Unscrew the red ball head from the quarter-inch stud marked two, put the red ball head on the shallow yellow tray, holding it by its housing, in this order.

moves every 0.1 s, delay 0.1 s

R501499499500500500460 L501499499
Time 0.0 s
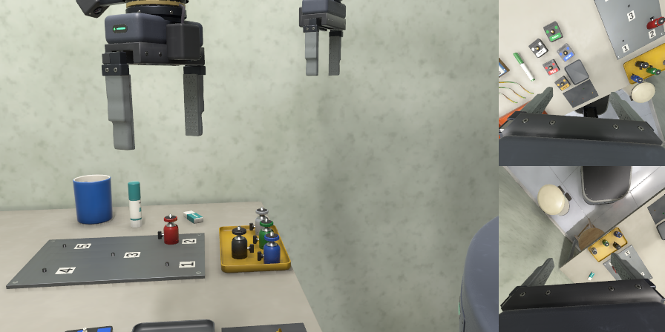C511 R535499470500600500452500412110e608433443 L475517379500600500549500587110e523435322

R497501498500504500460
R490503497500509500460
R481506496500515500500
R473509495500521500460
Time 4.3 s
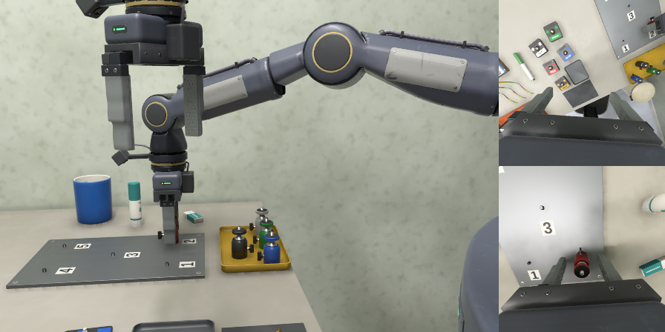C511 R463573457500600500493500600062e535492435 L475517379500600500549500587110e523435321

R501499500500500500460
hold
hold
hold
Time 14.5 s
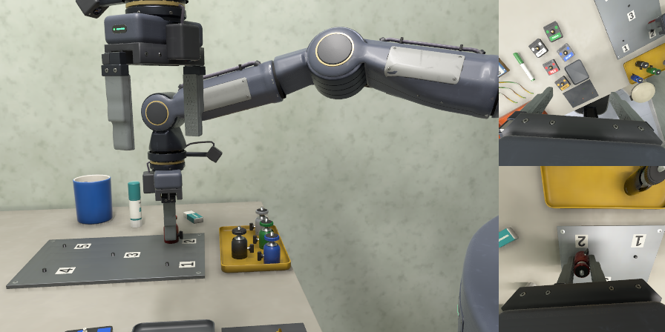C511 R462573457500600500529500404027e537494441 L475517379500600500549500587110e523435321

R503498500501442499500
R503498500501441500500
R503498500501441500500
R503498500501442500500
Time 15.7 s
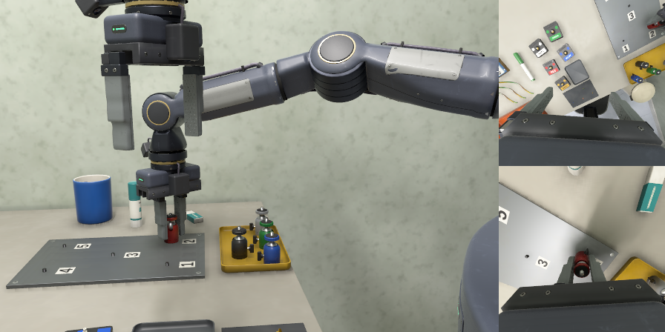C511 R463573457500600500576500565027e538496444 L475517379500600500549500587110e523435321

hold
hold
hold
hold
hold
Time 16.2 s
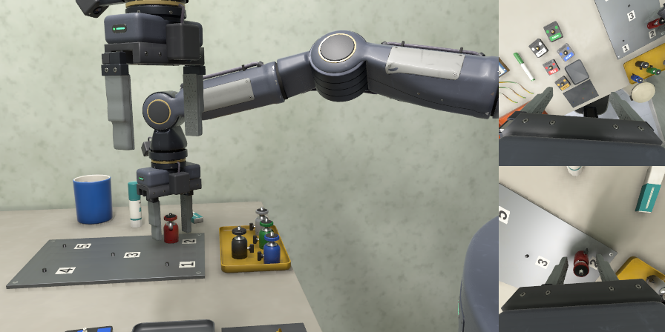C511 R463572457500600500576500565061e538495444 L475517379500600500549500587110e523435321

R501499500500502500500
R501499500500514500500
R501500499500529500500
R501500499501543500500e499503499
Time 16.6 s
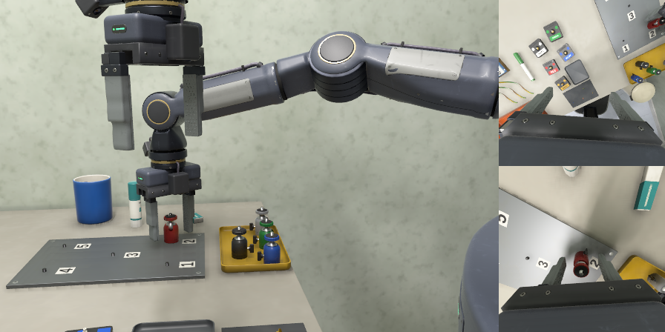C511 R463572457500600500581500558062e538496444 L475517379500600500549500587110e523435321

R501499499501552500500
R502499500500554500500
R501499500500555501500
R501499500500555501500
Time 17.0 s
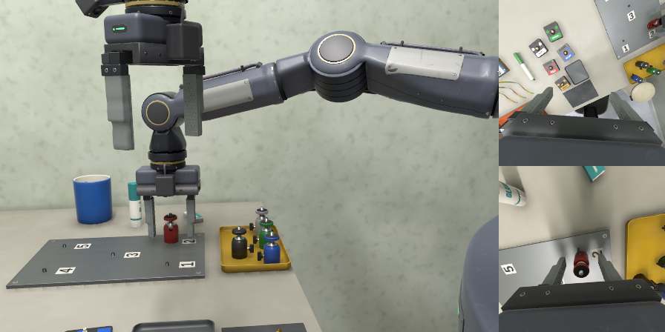C511 R463573457500600500600500500062e538495444 L475517379500600500549500587110e523434321

R501499499500555500500
R502499499500556500500
R502499499500554500500 L501499500
R502499500500555500500
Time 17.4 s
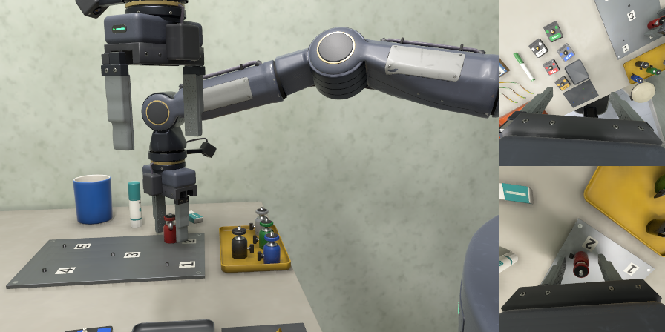C511 R463573457500600500567500426062e538494442 L475517379500600500549500587110e523434321

R501500500500555500500
R501499500500555500500
R501499499500556500500
R502499499500556501500
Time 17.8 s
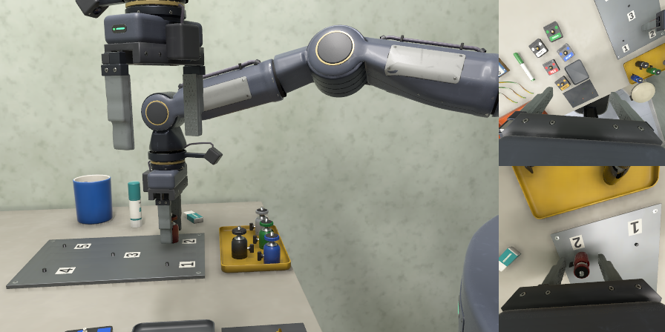C511 R463573457500600500481500402062e537494441 L475517379500600500549500587110e523434321

R502500500500555501500
R501499500500555500500
R501499499500555500500
R501499499500554501500
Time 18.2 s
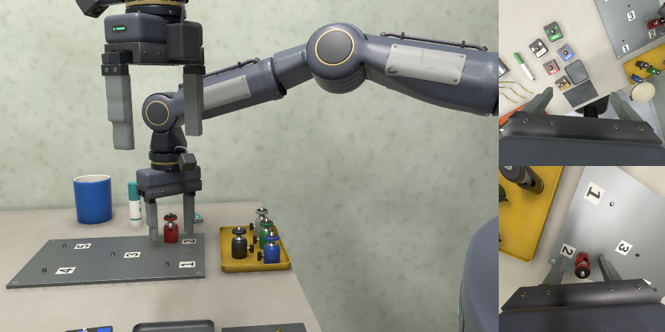C511 R463573457500600500420500441062e536493439 L475517379500600500549500587110e523434321

R501499500500554501500
R501499500500547500500
R502499500500536500500
R501499500500521500500
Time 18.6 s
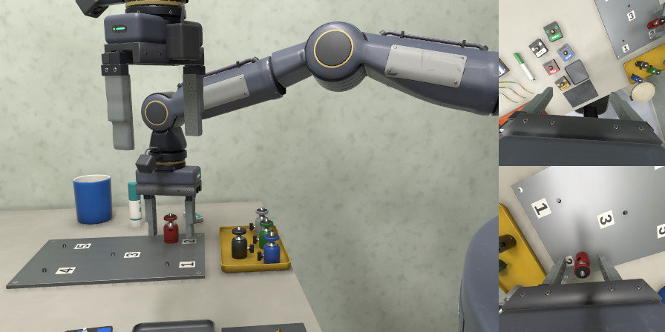C511 R463573457500600500403500524062e536492437 L475517379500600500549500587110e523434321

R501499500
hold
hold
R501499499500500501460
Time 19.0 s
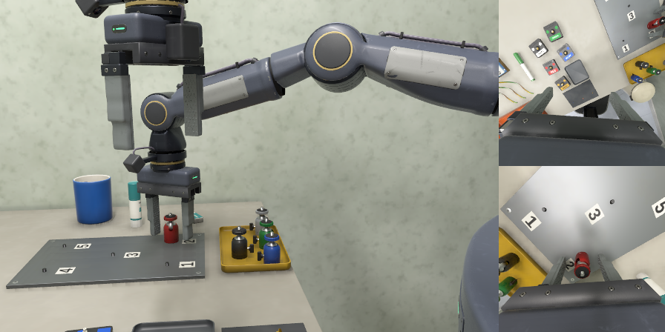C511 R463573457500600500409500542062e535493437 L475517379500600500549500587110e523434321

R501499499500500500460
R502499499500500500460
hold
hold
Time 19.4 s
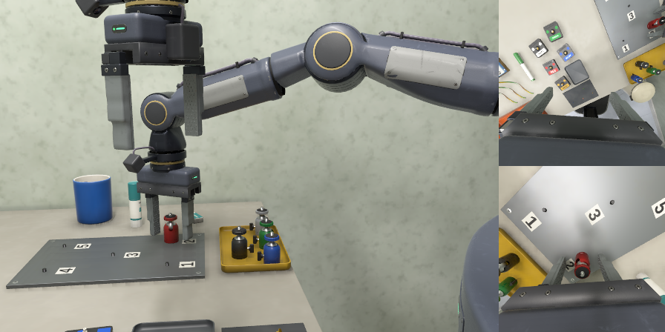C511 R463573457500600500409500542062e536492437 L475517379500600500549500587110e523434321

R501499500
hold
R501499500500500500460
R502499500500500500460
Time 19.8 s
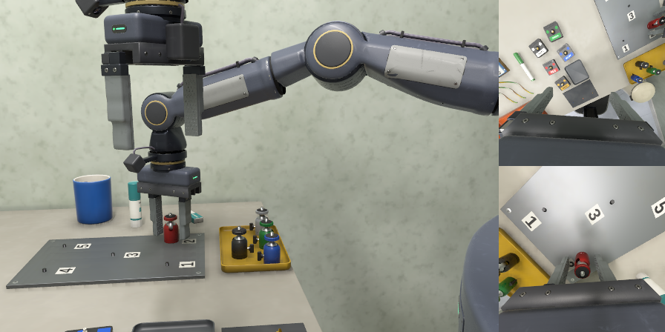C511 R463573457500600500409500542049e536492437 L475517379500600500549500587110e523434321

R502499499500500500472
R502499499500497500500
R502499499500485500500
R502499499500471500500e501505506
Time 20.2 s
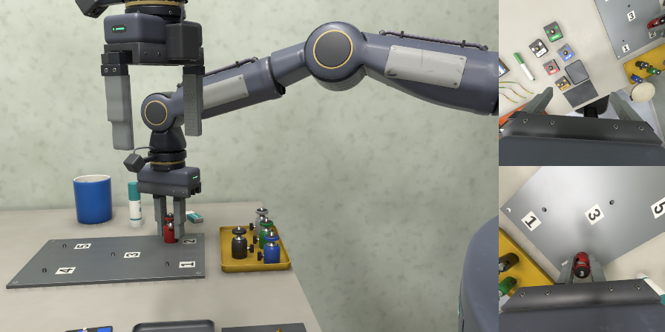C511 R462573457500600500409500540027e536492437 L475517379500600500549500587110e523434321

R502499499500458500500
R502499499500449500500
R502499499500445500500
R502499499500445500500
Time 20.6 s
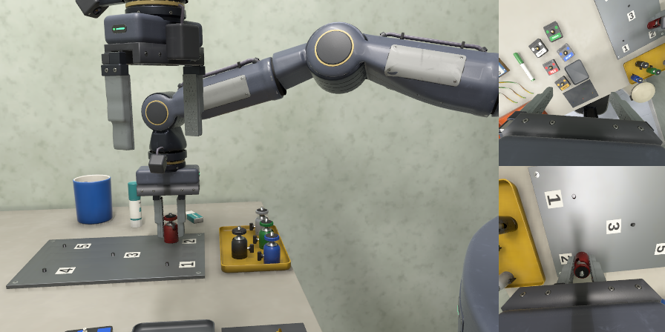C511 R462573457500600500401500483027e536493439 L475517379500600500549500587110e523435321

R502499499500443500500
R502499499500444500500
R502499499500444499500
R502499499500444499500
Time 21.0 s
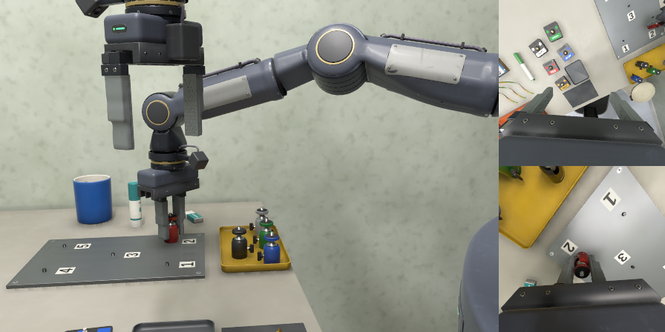C511 R463573457500600500446500416027e537493441 L475517379500600500549500587110e523435321

R502499499500445500500
R502499499500445500500
R502499499500445500500
R502499499500444500500
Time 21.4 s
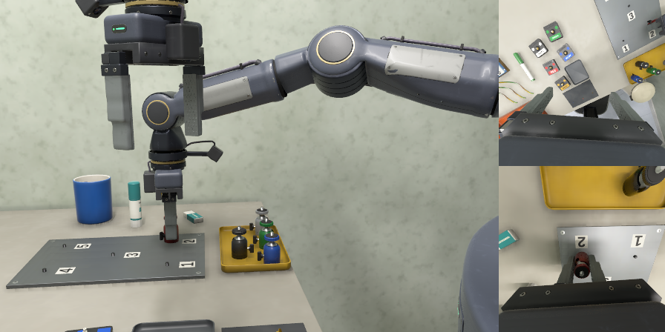C511 R463573457500600500526500403027e537494442 L475517379500600500549500587110e523435321

R502499499500444500500
R502498499500444500500
R502498499500445500500
R502498499500445500500
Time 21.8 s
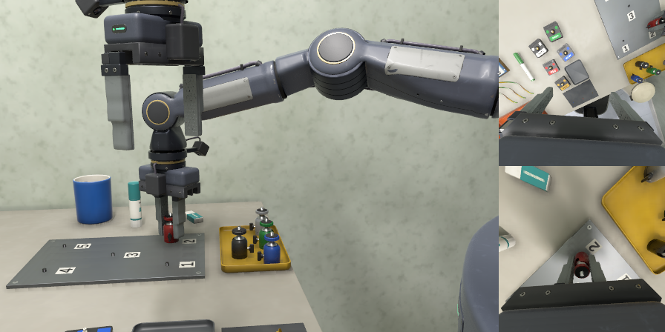C511 R463573457500600500589500455027e538495443 L475517379500600500549500587110e523435321

R502498499500444500500
R502498499500446500500
R502498499500453500500
R502498499500463500500
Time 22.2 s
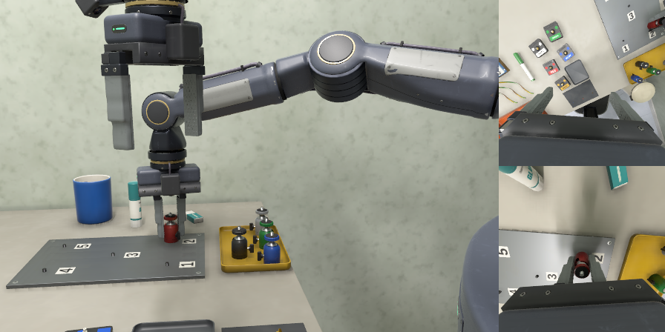C511 R462573457500600500594500535027e538496444 L475517379500600500549500587110e523435321

R502498499500479500500
hold
R502498499500499500500
hold
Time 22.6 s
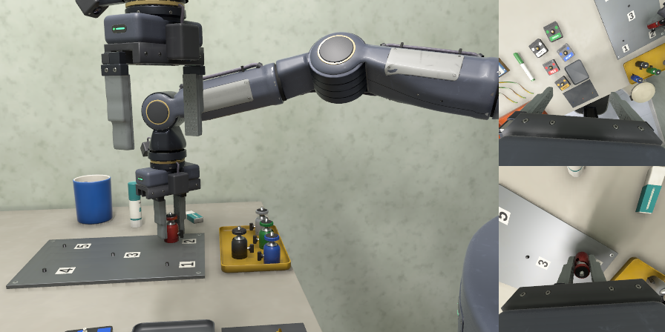C511 R462573457500600500576500565027e538496444 L475517379500600500549500587110e523435321

R502499500
hold
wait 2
R501499500500500500500
hold
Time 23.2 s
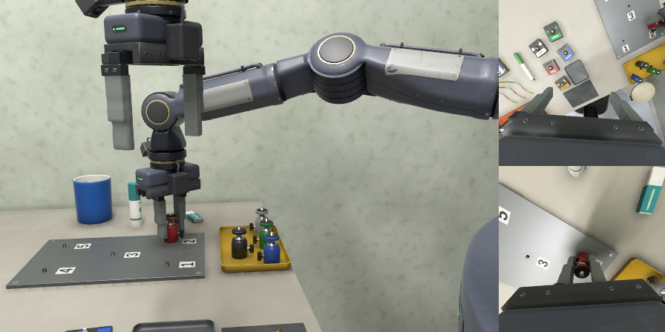C511 R462573457500600500576500565027e538496444 L475517379500600500549500587110e523435321

hold
hold
R502499500500500500535
hold
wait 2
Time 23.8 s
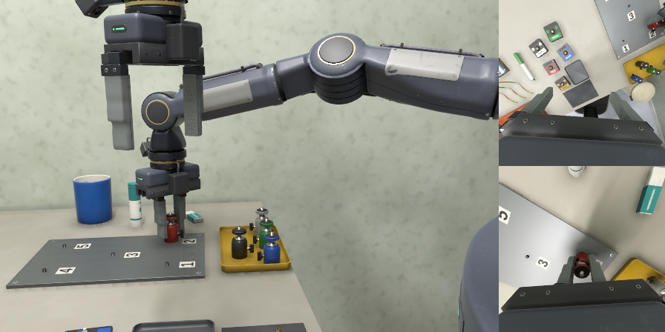C511 R462573457500600500576500566027e538496444 L475517379500600500549500587110e523435321

hold
R501499499
hold
R501499499500509500500
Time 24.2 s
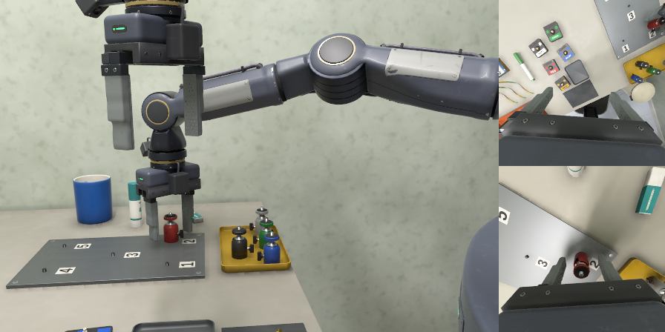C511 R463573457500600500576500565062e538496444 L475517379500600500549500587110e523435321

R502499499500522500500
R502499499501535501500
R501498499501547501500
R501499499500554500500
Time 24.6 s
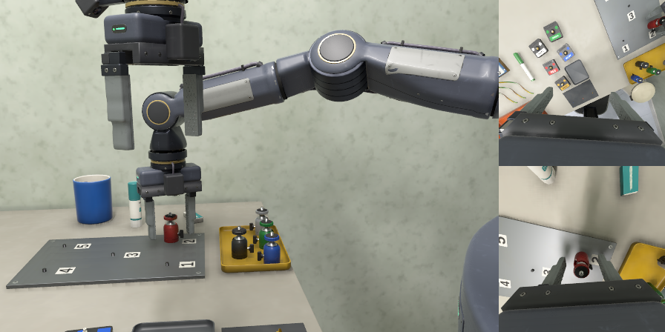C511 R463572457500600501595500531062e538495444 L475517379500600500549500587110e523435321

R501500500500555500500
R502500500500555500500
R502499499500556500500
R501499499500556500500
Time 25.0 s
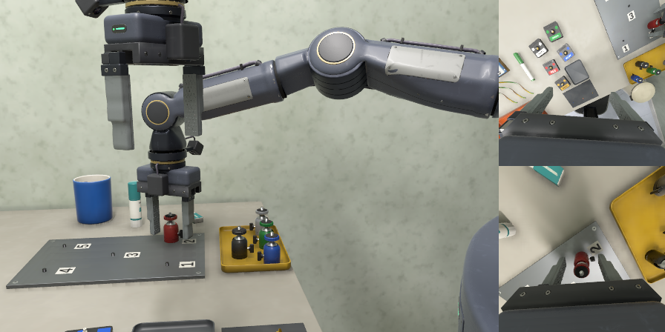C511 R463573457500600500586500449062e538494442 L475517379500600500549500587110e523435321

R501499499500555500500
R502499499500556500500
R502499500500555501500
R501499500500556501500
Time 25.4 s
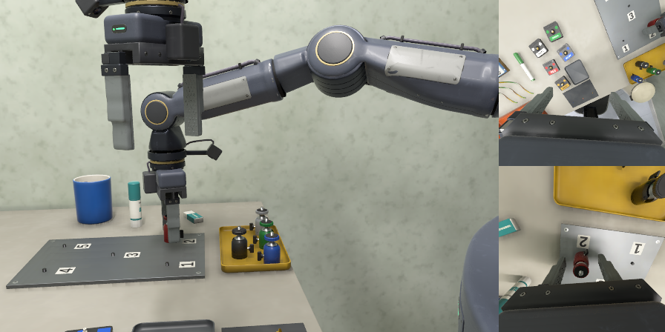C511 R463572457500600500520500402062e537494441 L475517379500600500549500587110e523435321

R501499500500556500500
R501499499500555500500
R501499499500555500500
R502499499500555500500
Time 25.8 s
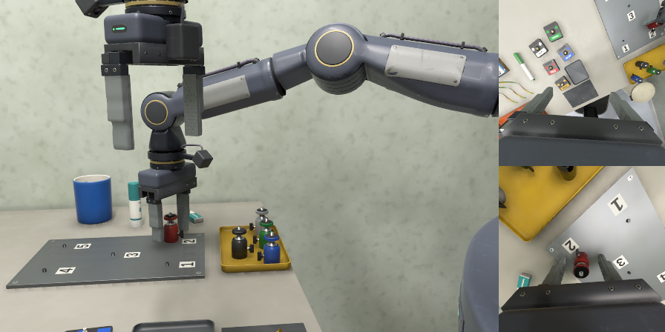C511 R462573457500600501449500414062e536493439 L475517379500600500549500587110e523435321

R502500500500556500500
R501500500500555501500
R501499500500555501500
R501499500500557500500
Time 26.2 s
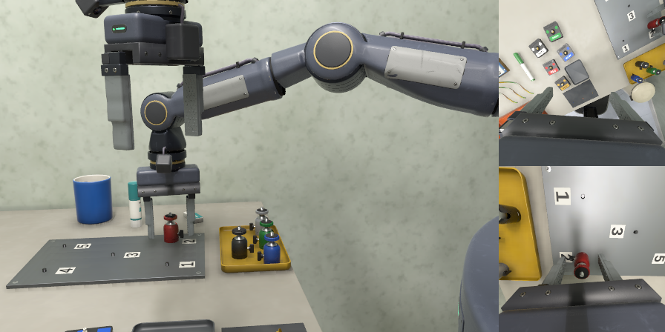C511 R462573457500600500400500491062e536493437 L475517379500600500549500587110e523435321

R501499499500556500500
R502500499500556500500e501501499
R502498500500556501500
R501499500500549501500
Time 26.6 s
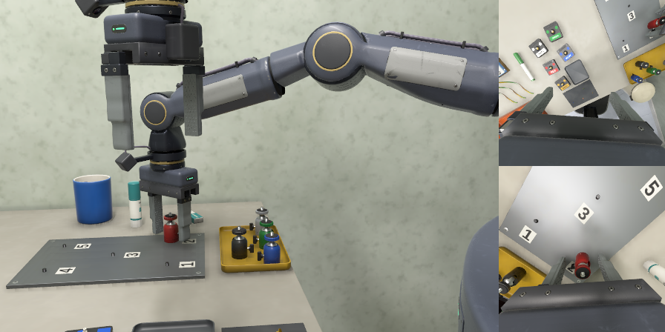C511 R463573457500600500428500570062e535492436 L475517379500600500549500587110e523435321

R501499500500538500500
R501500500500525500500
R501500499500510500500
R502499499
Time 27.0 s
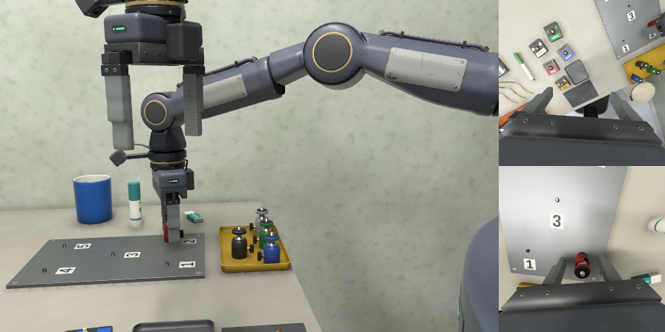C511 R462573457500600500470500595062e535492435 L475517379500600500549500587110e523435321

hold
R501499500500500500460
R501499500500500500460
R501499500500500500460
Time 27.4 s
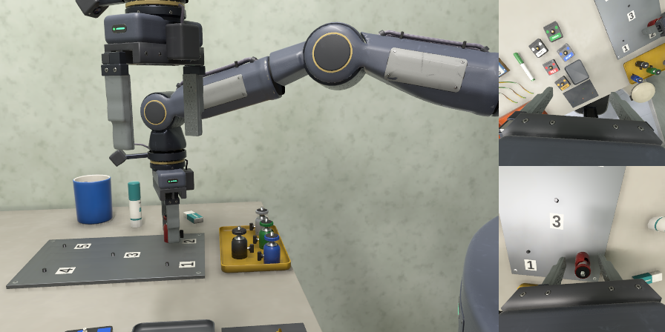C511 R462573457500600500470500595062e535492435 L475517379500600500549500587110e523435321

hold
R502499499500500500460
R502499500500500500463
hold
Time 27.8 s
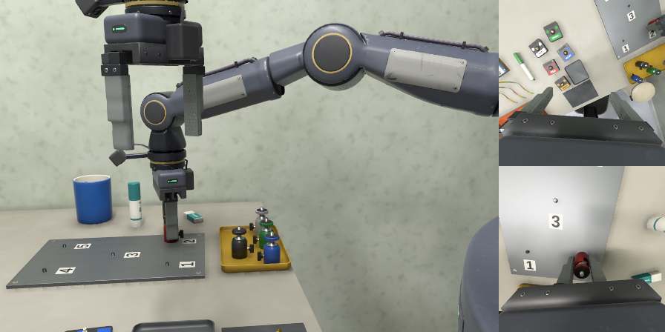C511 R462573457500600500470500595027e535492435 L475517379500600500549500587110e523435321

hold
hold
hold
hold
R502499499500490500500
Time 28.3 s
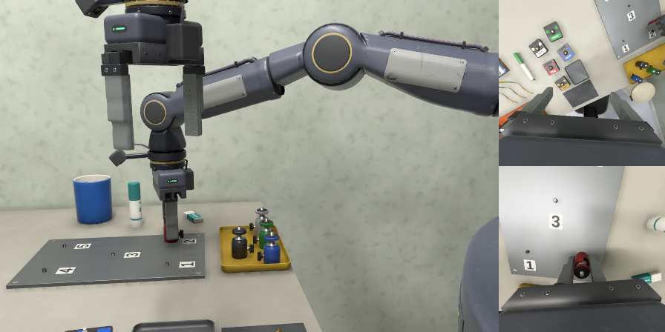C511 R462573457500600500470500595027e535492435 L475517379500600500549500587110e523435321

R502499499500476500500
R502499499500462500500
R502499499500452500500
R502499499500446500500
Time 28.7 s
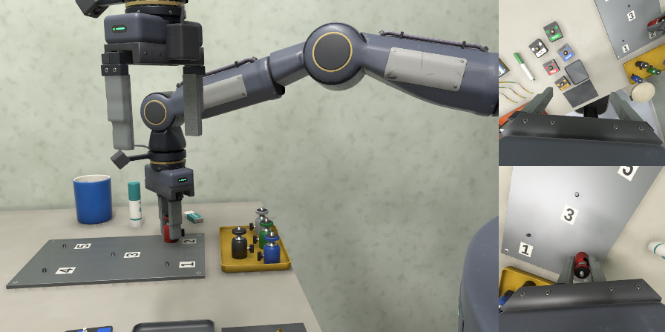C511 R462573457500600500433500575027e535492436 L475517379500600500549500587110e523435321

R502499499500446500500
R502499499500446500500
R501499499500446500500
R501499499500447500500
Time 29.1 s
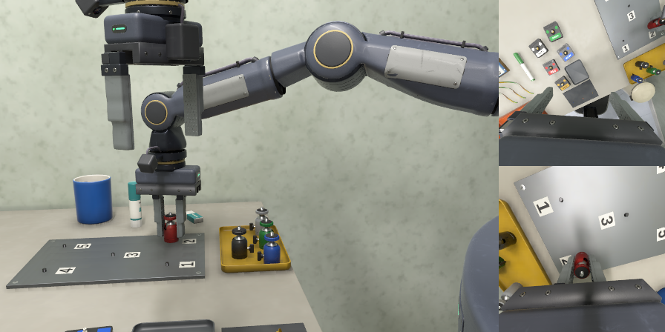C511 R462573457500600500400500503027e536492437 L475517379500600500549500587110e523435321

R501499499500447500500
R501499499500446500500
R501498499500446500500
R501498499500447500500
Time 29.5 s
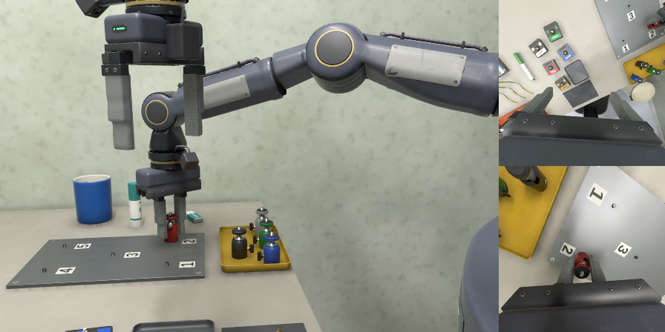C511 R463573457500600500429500429027e536493439 L475517379500600500549500587110e523435321

R501498499500446500500
R501498499500446500500
R501498499500446500500
R501498498500446500500
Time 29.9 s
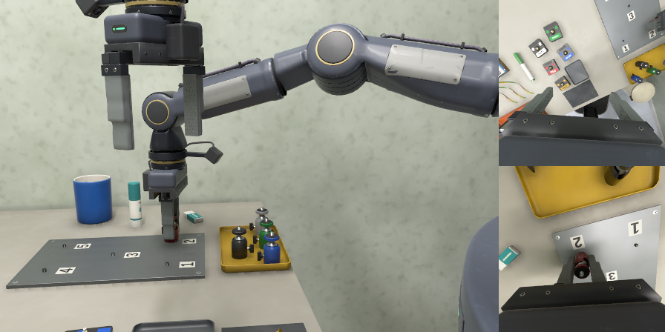C511 R463573457500600500493500400027e537493440 L475517379500600500549500587110e523435321

R501498498500445500500
R501498498500450500500
R501497498500458500500
R501497499500473500500
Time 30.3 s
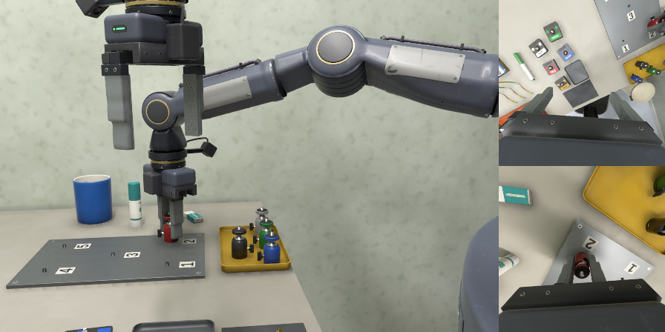C511 R463572457500600500571500430027e537494441 L475517379500600500549500587110e523435321

R501498498500488500500
hold
hold
hold
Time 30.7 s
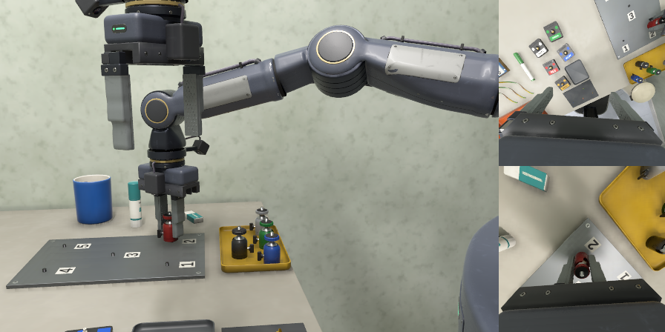C511 R462572457500600500583500444027e537494441 L475517379500600500548500587110e523435321

hold
R502494500
R502489500
R502483500500501500500
R503477500500503500500
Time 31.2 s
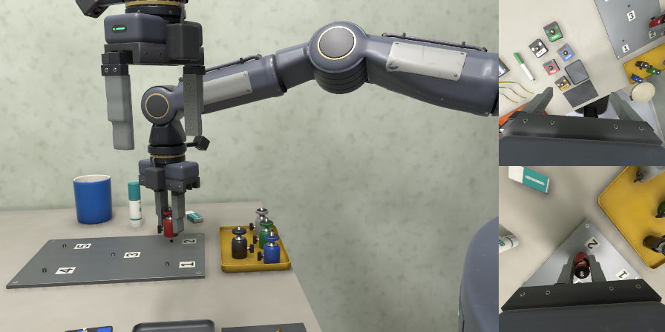C511 R463569457500600500582500443027e538492442 L475517379500600500549500587110e523435321

R511468501500504500500e512476509
R522463503500505500500
R537471506500506500500
R548486506500506500500
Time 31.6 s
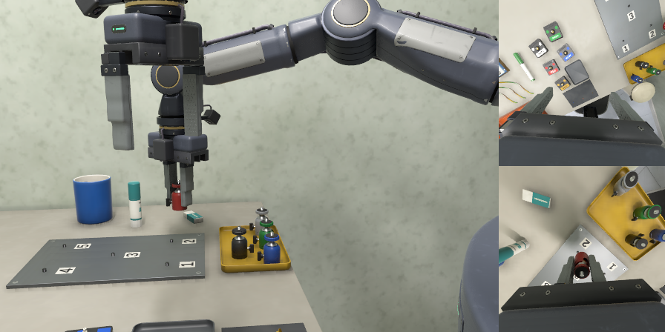C511 R469556458500600501578501438027e543481445 L475517379500600500549500587110e523435321

R552497507499506500500
R550503506499506499500
R537506504499504499500
R522506503500502499500
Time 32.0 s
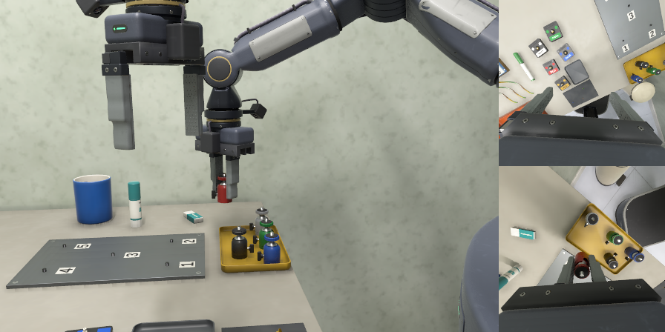C511 R488555461499600500573501432027e559463453 L475517379500600500549500587110e523435321

R512504502
R506502500500501500500
R503500499
hold
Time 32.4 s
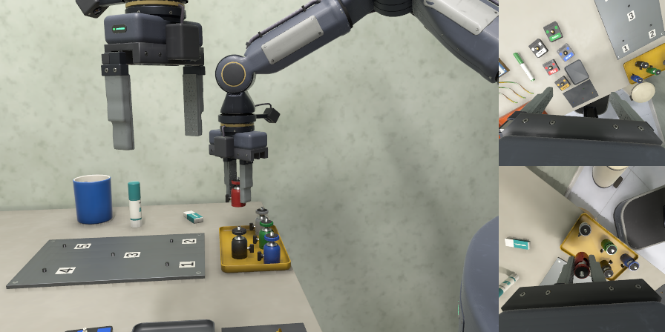C511 R494557462500600500571500430027e563460454 L475517379500600500549500587110e523435322

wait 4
R500499499
hold
hold
hold
R501504500
R501510499
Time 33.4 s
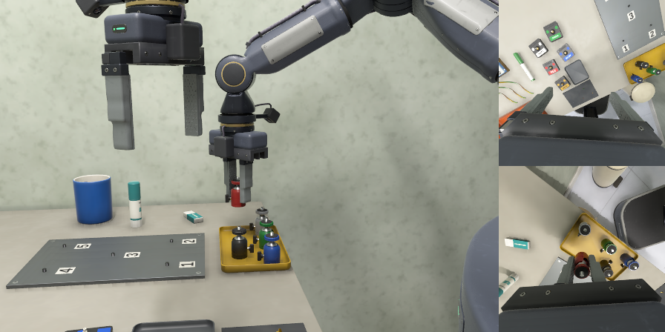C511 R494557461500600500571500430027e563460454 L475517379500600500549500587110e523435321

R501517499
R501522499
R502525500
R501523500
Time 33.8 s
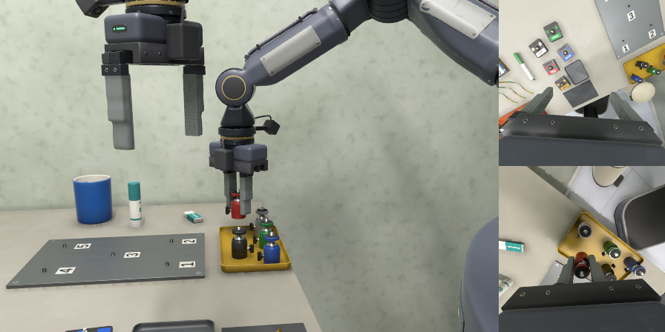C511 R494564461500600500571500430027e561463455 L475517379500600500549500587110e523435322

R501517500
R501513500
R501507500
R501504499
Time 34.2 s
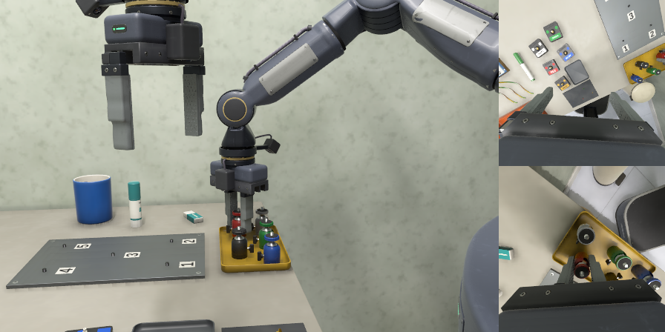C511 R494573461500600500571500430027e558468456 L475517379500600500549500587110e523435321

R501502499
hold
R501501499
hold
hold
R501499500
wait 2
